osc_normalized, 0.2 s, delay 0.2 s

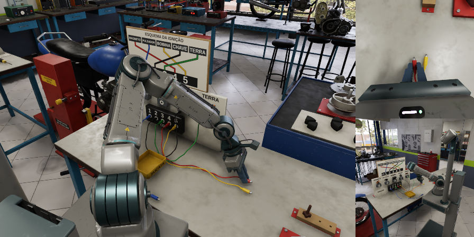R 464 -236 33, -1 -45 -90, -100 2 0, 11. Base. Camera -230 -280 714, 77 35 -54, 41 -91 -1

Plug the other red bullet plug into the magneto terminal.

[0.038, 0.172, 0.206, 0.047, -0.001, 0.114, 1.00, 0.000, 0.000, 0.000]
